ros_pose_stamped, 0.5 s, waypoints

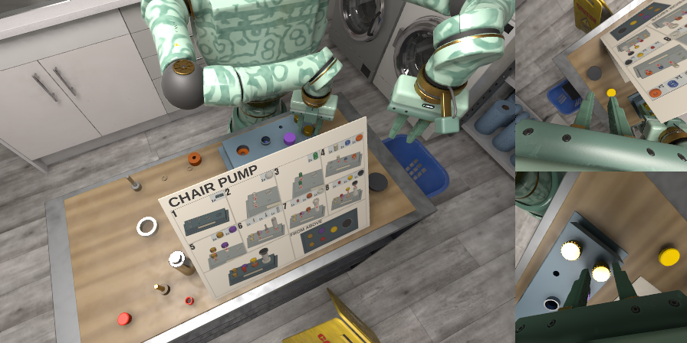R 361 66 83, 0 0 -100, 45 89 0, 37. L 541 185 255, 0 -1 -100, -55 -84 1, 24. Base. Camera 817 -162 729, -48 8 -87, 22 98 -3
right_pose: {position: {x: 0.3610, y: 0.0663, z: 0.0833}, orientation: {x: 0.231, y: 0.973, z: 0.000, w: 0.001}}
right_gripper: {position: 0.0367}
left_pose: {position: {x: 0.5405, y: 0.1853, z: 0.2555}, orientation: {x: 0.958, y: -0.287, z: 0.001, w: 0.003}}
left_gripper: {position: 0.0236}
base: {forward: 0.0000, left: 0.0000, turn_left: 0.000}

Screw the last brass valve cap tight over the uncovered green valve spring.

right_pose: {position: {x: 0.3614, y: 0.0668, z: 0.0832}, orientation: {x: -0.332, y: 0.943, z: 0.000, w: 0.002}}
left_pose: {position: {x: 0.5405, y: 0.1854, z: 0.2555}, orientation: {x: 0.958, y: -0.287, z: 0.000, w: 0.003}}
